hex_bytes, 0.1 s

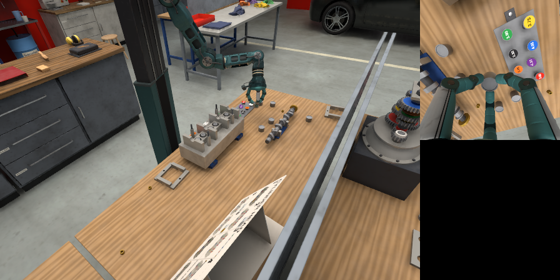R 222 698 1134, 0 100 -1, 2 1 100, 27, tips 0 -22 152, 18 10 151, -20 12 152. Base. Camera 799, -4 65 76, 100 6 0

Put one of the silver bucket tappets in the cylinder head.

8B676174680A7FE789E9F800800800800800800800800800800800800
